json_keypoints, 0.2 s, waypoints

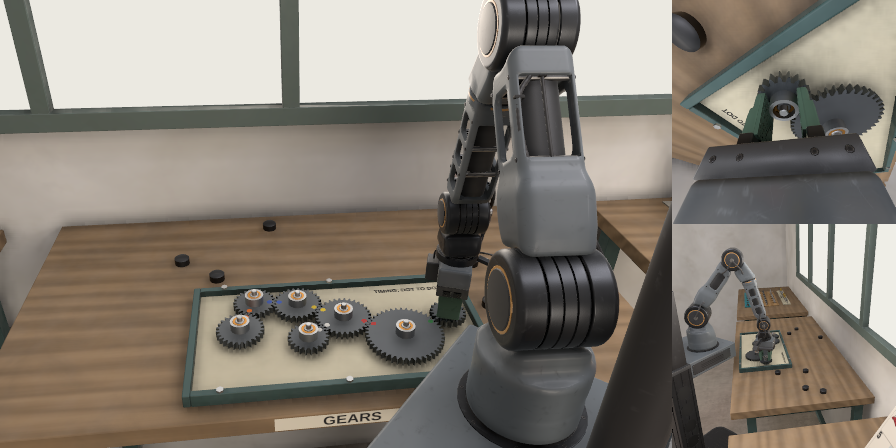R 266 -233 50, 1 0 -100, -41 91 0, 32. Base. Camera -56 577 710, 50 -70 -51, -81 -59 2
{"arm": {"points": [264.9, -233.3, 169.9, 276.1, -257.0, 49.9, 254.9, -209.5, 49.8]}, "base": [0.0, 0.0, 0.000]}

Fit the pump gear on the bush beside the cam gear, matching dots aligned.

{"arm": {"points": [265.0, -233.4, 168.5, 269.7, -242.5, 48.5, 261.5, -224.2, 48.4]}}
